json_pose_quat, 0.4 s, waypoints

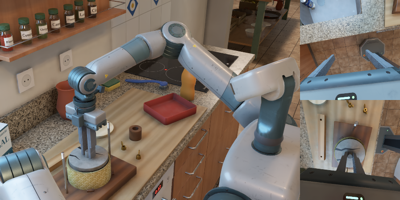R 593 9 1055, 0 0 -100, -100 9 0, 21. L 329 475 1152, 0 0 -100, 0 -100 0, 128. Base. Camera -48 758 1779, 43 -77 -48, -87 -50 2
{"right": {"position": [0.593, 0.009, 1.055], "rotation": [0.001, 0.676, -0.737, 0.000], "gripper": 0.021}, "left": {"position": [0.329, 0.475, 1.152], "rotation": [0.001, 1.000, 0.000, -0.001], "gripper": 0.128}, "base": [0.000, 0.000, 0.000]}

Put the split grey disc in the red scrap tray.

{"right": {"position": [0.593, -0.029, 1.165], "gripper": 0.000}, "left": {"position": [0.328, 0.475, 1.152], "rotation": [0.001, 1.000, 0.000, 0.000]}}
